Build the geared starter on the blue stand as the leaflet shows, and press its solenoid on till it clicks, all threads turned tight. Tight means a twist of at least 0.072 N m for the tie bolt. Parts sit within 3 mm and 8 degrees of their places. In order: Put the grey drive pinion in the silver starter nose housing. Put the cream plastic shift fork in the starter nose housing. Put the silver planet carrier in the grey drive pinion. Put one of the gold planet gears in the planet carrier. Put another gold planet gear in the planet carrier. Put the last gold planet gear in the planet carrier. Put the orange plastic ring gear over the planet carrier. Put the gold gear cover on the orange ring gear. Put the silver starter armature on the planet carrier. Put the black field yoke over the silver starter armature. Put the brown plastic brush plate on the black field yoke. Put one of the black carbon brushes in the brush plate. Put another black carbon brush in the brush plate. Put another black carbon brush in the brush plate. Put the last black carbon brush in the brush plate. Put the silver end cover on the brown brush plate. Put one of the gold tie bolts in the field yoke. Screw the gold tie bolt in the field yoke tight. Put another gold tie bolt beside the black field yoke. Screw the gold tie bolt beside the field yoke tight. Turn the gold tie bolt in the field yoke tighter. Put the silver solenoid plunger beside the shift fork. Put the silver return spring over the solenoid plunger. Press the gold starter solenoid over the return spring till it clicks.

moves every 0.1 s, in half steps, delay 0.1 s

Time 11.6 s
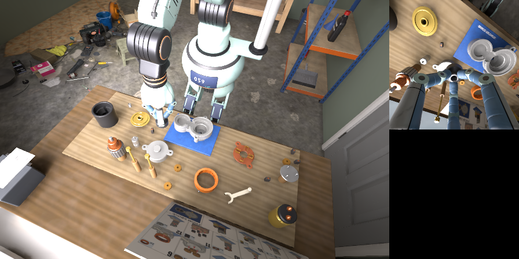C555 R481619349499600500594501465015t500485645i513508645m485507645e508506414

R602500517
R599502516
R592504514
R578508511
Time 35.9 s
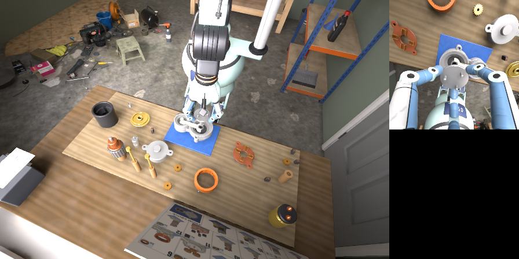C555 R514621354500600500419500558052t500467646i530517646m469518647e519502420

hold
hold
R503510501498502501500
R503518501
R502514499
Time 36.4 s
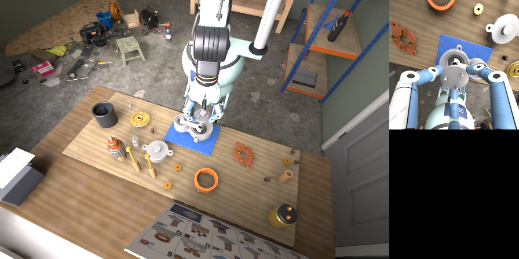C555 R514621354500600499419500559053t500467646i530518646m469518646e519502420

R500504500
hold
Ri491497498m509494497
Ri492495498
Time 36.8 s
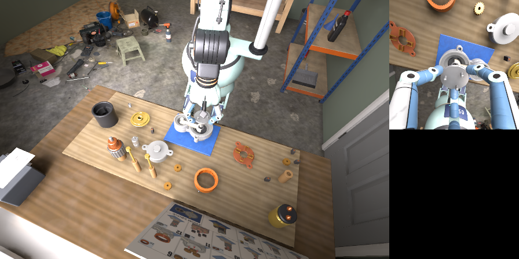C555 R515623354500600499419500559053t500467646i530518646m469518646e519502419

R500504500
R500508500
R500510500
R500510500
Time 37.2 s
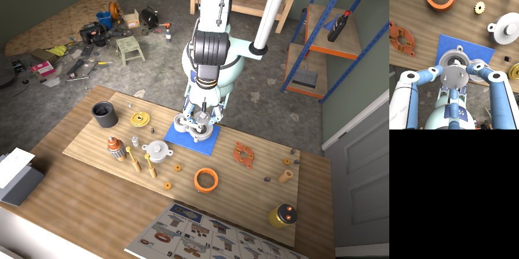C555 R515625354500600499419501559052t500467646i530517646m469518646e519503418

R500510500
R500510500
R500510500
R500510500
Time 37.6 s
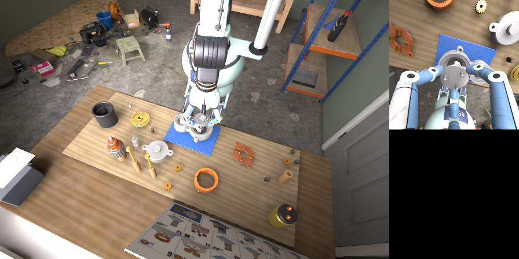C555 R515627354500600499419500559052t500467646i530517646m469518646e519503416

R500510500
R500512500
R500512500
R500510500
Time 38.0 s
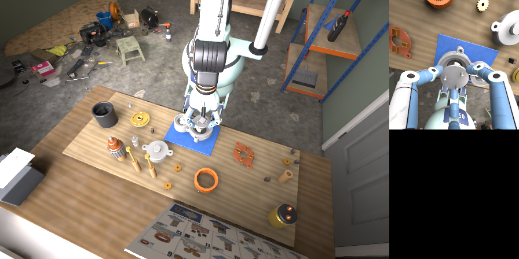C555 R515630354500600499419500559052t500467646i530517646m469518646e519504415

R500508500
R500510500
R500510500
R500510500
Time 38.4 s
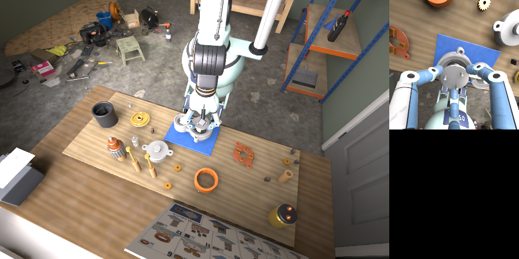C555 R515632354500600499419500559052t500467646i530517646m469518646e519505413

R500510500
R500510500
hold
hold
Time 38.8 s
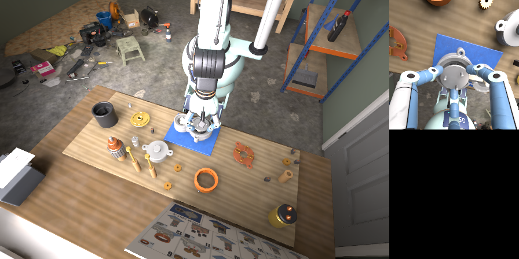C555 R515634354500600499419500559052t500467646i530517646m469518646e519506412

hold
Rt500503499i496498499m505497499
R500500500t500501500i499500500m501500500
Rt500498500i502501500m498501500
Rt500497500i503502500m497502500
Rt500497500
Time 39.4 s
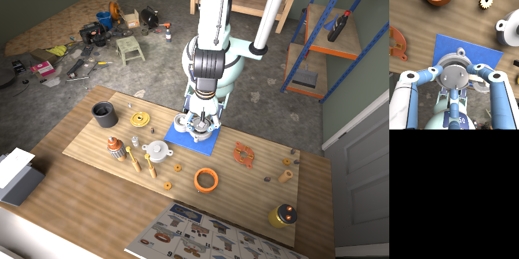C555 R515634354500600499419501559055t500466647i531518647m468519647e519506411

Rt500496500m499500500
hold
hold
R500494500
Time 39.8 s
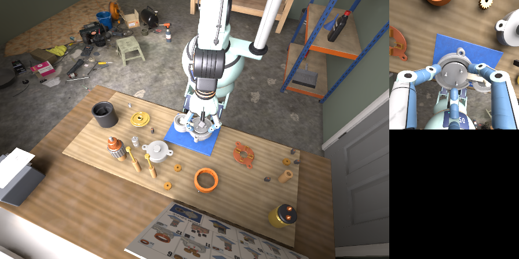C555 R515634354500600499419501559061t500462647i533519647m466520647e519506412

R500482500
R500480500
hold
hold
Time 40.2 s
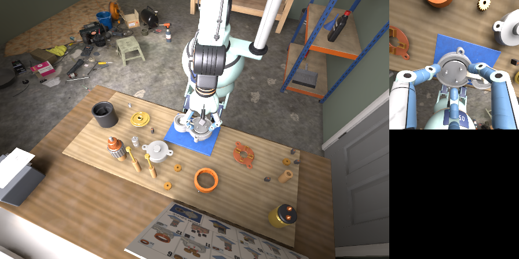C555 R515631354500600499419501559061t500461647i533519647m466519647e519505413

hold
hold
hold
R516494496t500512500i490494500m510494500
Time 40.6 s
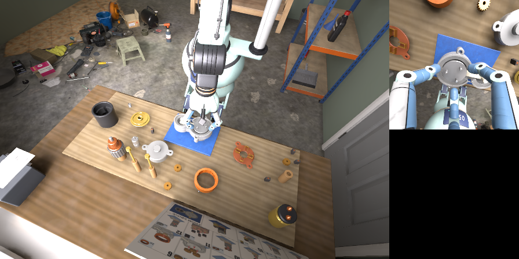C555 R515631354500600499419501559061t500461647i533519647m466519647e519505414

R536490487
R559494480t500512500i490494500m510494500
R578502474t500502499i497498499m503498499
R593508468t500506498i493496497m507496497
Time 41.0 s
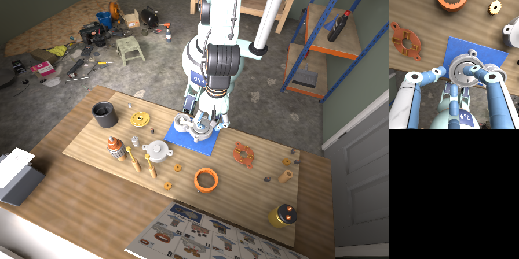C555 R524630351500600499419500559037t500474647i523514647m476514647e521505413

R599512468502498499500t500501500i498499500m502499500
R599514468t500505499i495497499m505497499
R599516466t500505498i494497498m506497498
R601516467t500499500i500500501m500500501
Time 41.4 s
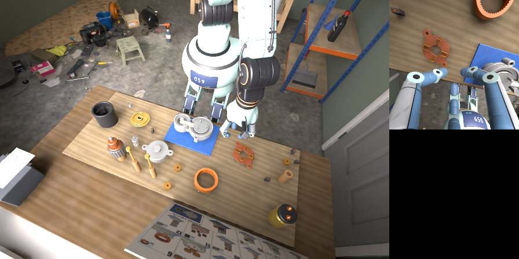C555 R545633344499600500419499558029t500478645i519511645m480511645e530510406

R599516468t500501500i498499500m502499500
R599518468t500497501i502501501m498501501
R599518466t500503500i496498499m504498499
R597520467t500499501i500500501m500500501
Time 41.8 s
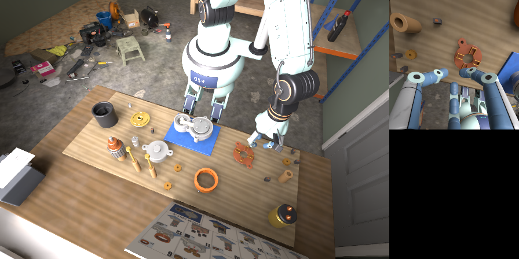C555 R567636337499600500419499558026t500478645i518510645m482510645e540517399

R595522468t500502500i496498499m504498499
R589524470t500498501i504502501m497502501
R578524474m497502501
R553522482
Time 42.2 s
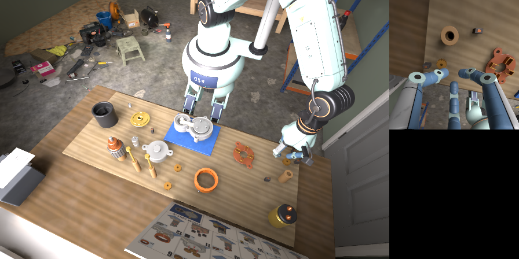C555 R587641330499600500419499558024t500478646i517510645m483510645e552527392

R529518490i502501501
R511510495
R504504498
hold
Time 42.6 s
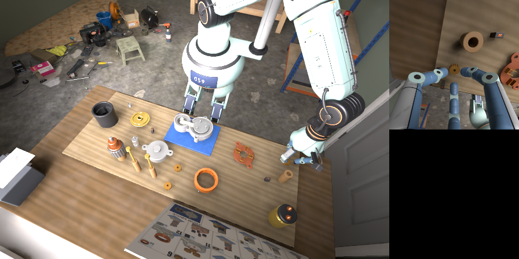C555 R593644328499600500419499558029t500477646i520512646m481511646e557533390

hold
hold
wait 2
R497510499
R497522499
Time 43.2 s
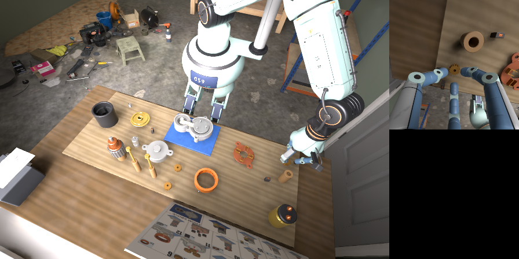C555 R593644328500600500419500558029t500477646i520512647m481511646e557533390

R497528499
R499528498
R500522500
R500514500
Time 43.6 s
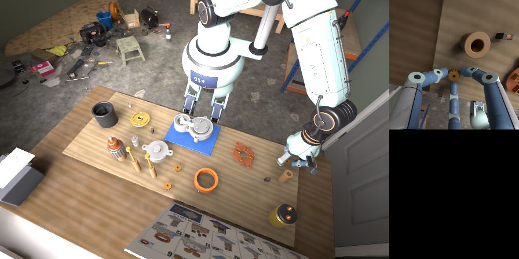C555 R593650328500600500419500558029t500477646i520512647m481511646e557536388

R500506500
R500502500
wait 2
Rt500504500i496498500m504498500
hold
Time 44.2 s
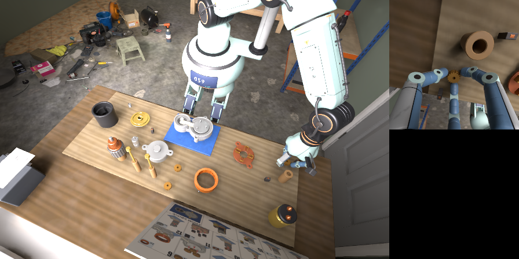C555 R593651328499600500419500558029t500477646i520512647m480511646e557537387

Rt500504500
Rt500504500i495497500m504498500
Rt500499500m500499500
R501504502502500499500t500499500i494497499
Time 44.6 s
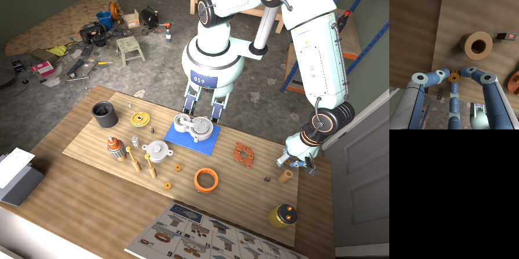C555 R592651327499600499419500558023t500481647i519511647m484510647e557536387

Ri493496499m499500500
R503504501
Ri493496499
Ri495497499
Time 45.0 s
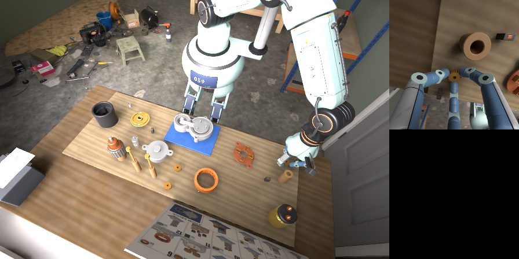C555 R592651327499600500419499558023t500481647i517510648m484509647e557536387

Rt500503499i493496496m505498498
Rt500507497i489493494m509495496
Rt500508497i487493493m510494495
Ri489494494
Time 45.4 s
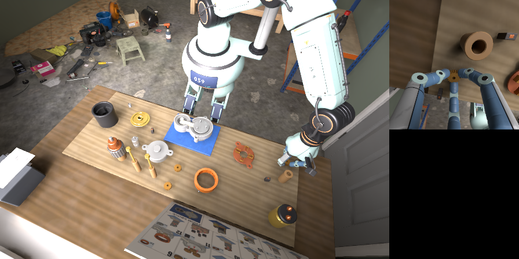C555 R592651328499600500419499558018t500482646i515508647m485508646e557537387

Ri489494495m509495496
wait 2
R493488503
R481474508500504500500
R459464517500508500500
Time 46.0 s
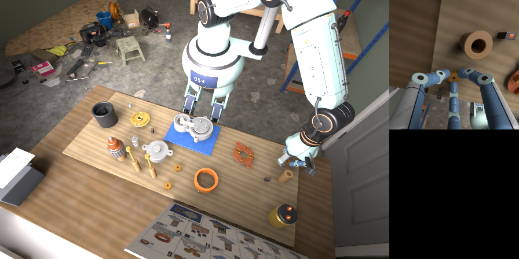C555 R592651328500600500419499558018t500482646i514508647m485508646e557536388

R437460526500512500500
R420462531500516500500
R412464534500516500500
R409464535502516499500
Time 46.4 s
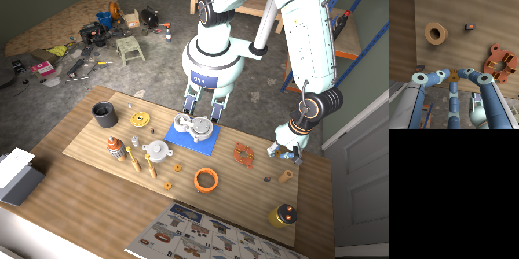C555 R582644332500600500423500564018t500482646i514508647m485508646e549525393

R409464535503518501500
R409466535501518502500
R409468535501518502500
R409468535501518502500
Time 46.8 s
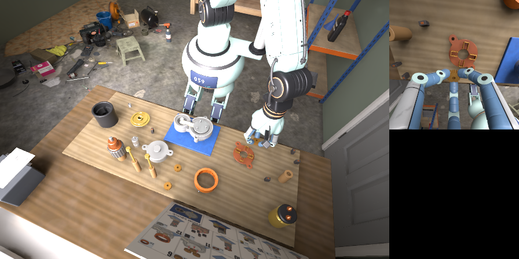C555 R560635341500600500433500574018t500482646i514508647m485508646e537514401

R409468535501516502500
R409468535503516501500
R409468535503518501500
R409470535501518502500
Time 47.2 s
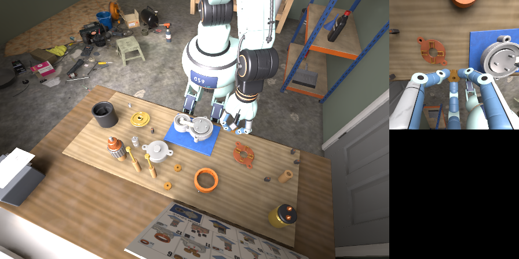C555 R539628349500600500443500582018t500482646i514508647m485508646e528506411

R409472535501518502500
R414476533501516502500
R429484527501514502500i490495495
R456500518
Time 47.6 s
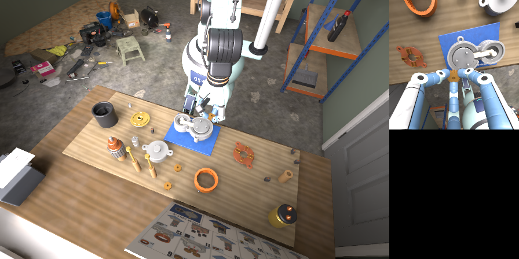C555 R520622356500600500455500589018t500482646i514508647m485508646e521501420

R478514509501504502500
R492512501
R499504498501500502500
hold
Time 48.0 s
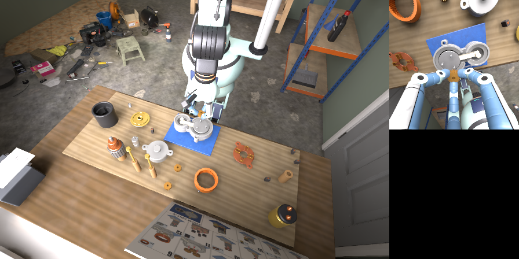C555 R513623359500600500459500591018t500482646i514508647m485508646e519501421

hold
R500500500
hold
hold
R499516503502500499500
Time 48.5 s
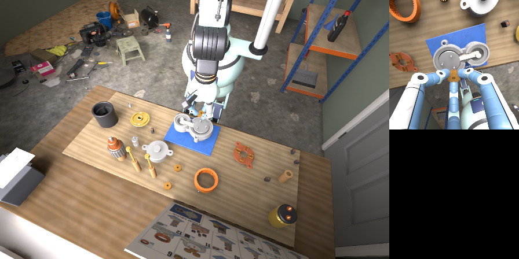C555 R514623359499600500458499591018t500482646i514508647m485508646e519501421

R499530503
R498534501
R500528500499500498500
R500516500
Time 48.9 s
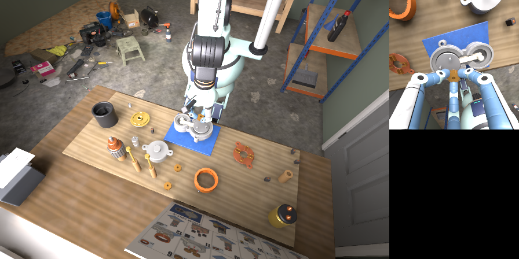C555 R513629359500600501458499591018t500482646i514508647m485508646e519503418

R500506500
hold
Rt500507497i491496496m510495495
Rt500506497i489494494m509495495
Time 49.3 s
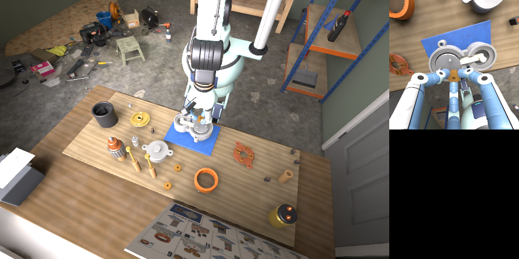C555 R513631359500600501458499591018t500482646i514508647m485508646e519504416

R500504500
R500508500
R500510500
R500510500
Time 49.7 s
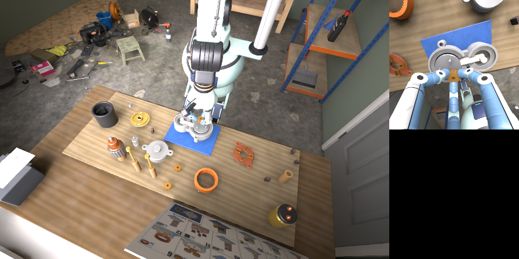C555 R513632359500600501458499591018t500482646i514508647m485508646e518504415

R500510500
R500510500
hold
hold
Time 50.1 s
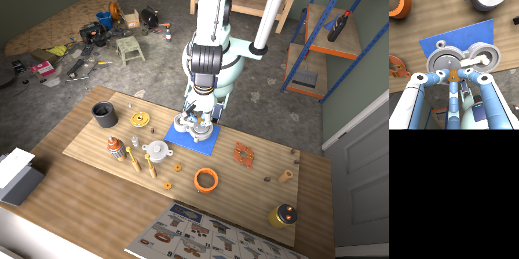C555 R513634359500600501458499591018t500482646i514508647m485508646e518505414

hold
Rt500503499i495497498m505498498
Rt500501500i499500500m501500500
Rt500498500i502501500m498501500
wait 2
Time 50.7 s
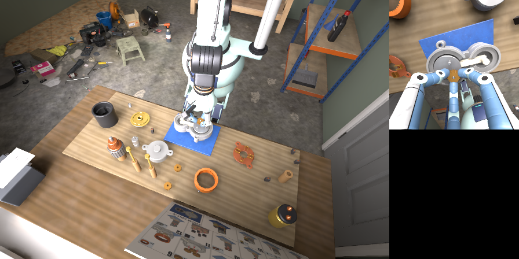C555 R513634359500600501458499591020t500481646i515508647m484508646e518505414

hold
R500496500t500501500
R500490500
R500488500
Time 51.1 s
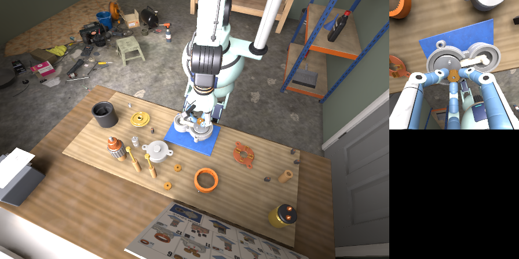C555 R513634359500600501458499591022t500480646i516509647m483509646e518505414

Ri502501500
R500498500t500499500m500501500
hold
Rm499501501
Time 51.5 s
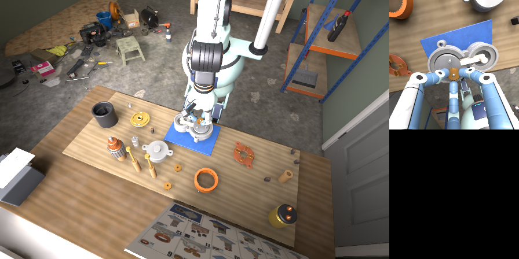C555 R513632359500600501458499591022t500481646i517509647m483509646e518504415

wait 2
R496482495t500497501i502502500m498502500
R492466486
R479472459
R465490430t500499500
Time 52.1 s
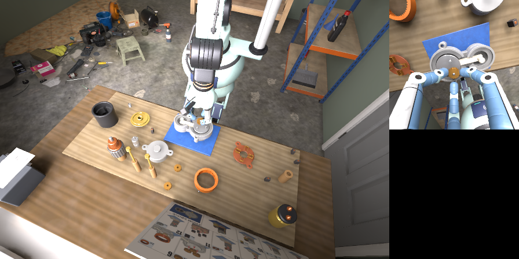C555 R513630358500600501458499591027t500479647i519511647m481511647e518503417

R458514413
R455532410
R455542412498500501500
R456546414
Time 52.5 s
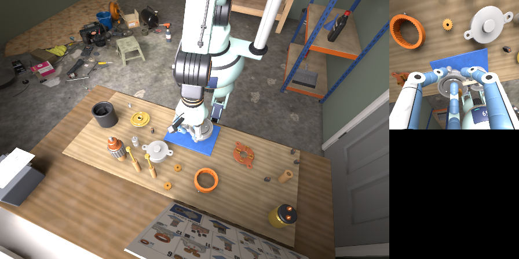C555 R505629343501600501458499591030t500477647i520512647m480512647e515512405

R459548422
R466546432
R479538454
R488530475496502502500
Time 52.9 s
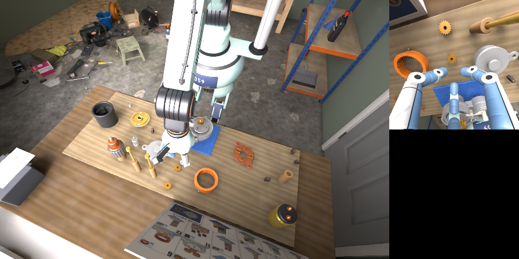C555 R495640324501600502458499591030t500477647i520512647m480512647e510526391

R494516490
R499506498498500501500
hold
hold
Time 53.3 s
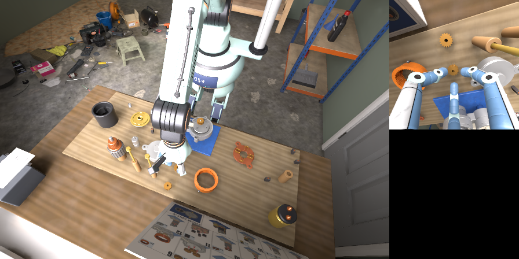C555 R494644320500600500459500591030t500477647i520512647m480512647e509530388

hold
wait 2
R502512499
R502524499
R502528499
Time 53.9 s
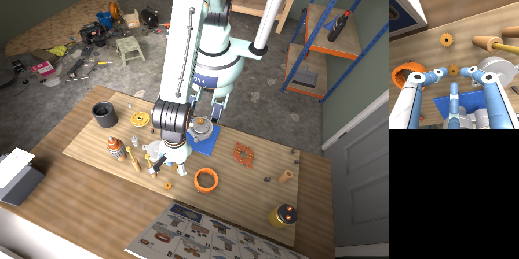C555 R494644320500600500459500591030t500477647i520512647m480512647e509530388

R502526499
R500522500
R500514500
R500508500
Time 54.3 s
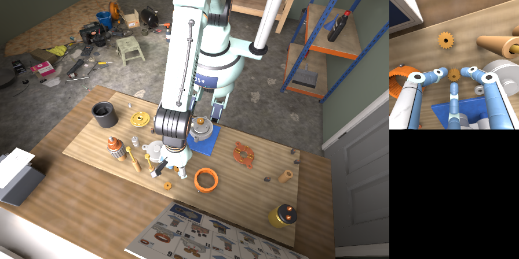C555 R494651320500600500459500591030t500477647i520512647m480512647e509533386

hold
hold
Rt500505500i496497500m504497500
hold
R500502500t500506500i495497500m504497500
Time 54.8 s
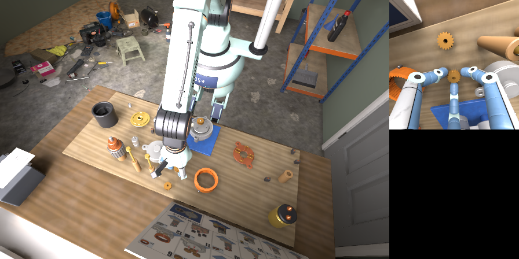C555 R494651320500600500459500591029t500478647i520512647m480511647e509534386

Rt500506500i494497500m505497500
Rt500501500i494496500m501500500
Ri493496499
Rt500504498i494496497m504498498
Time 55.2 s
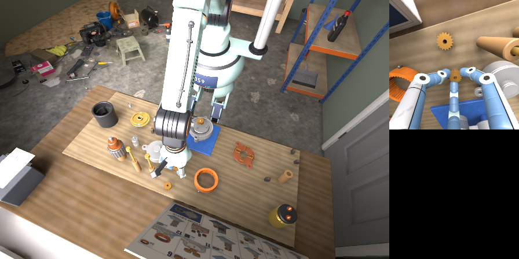C555 R494651320500600500459500591021t500484647i518511648m484509647e509534386

Rt500508497i490494495m509495496
Rt500510496i488493493m512493494
hold
hold
